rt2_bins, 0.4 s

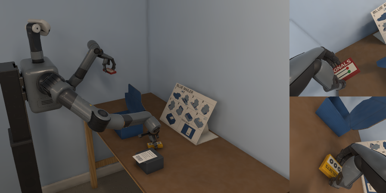R 617 -283 827, 26 -5 -96, 27 96 2, 45, tips 16 12 124, 26 73 125, 6 74 124, -13 40 60. L 578 329 1154, 3 -2 -100, -97 -22 -3, 45, tips 16 -16 124, 26 -77 125, 6 -77 125, -14 -43 56. Base. Camera -122 -1599 1759, 42 82 -38, 89 -46 -2

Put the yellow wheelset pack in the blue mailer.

0 94 159 175 128 128 135 174 128 128 128 128 128 128 128 128 128 128 129 127 128 128 128 128 128 128 175 128 128 128 128 128 128 128 128 128 128 128 128 128 128 128
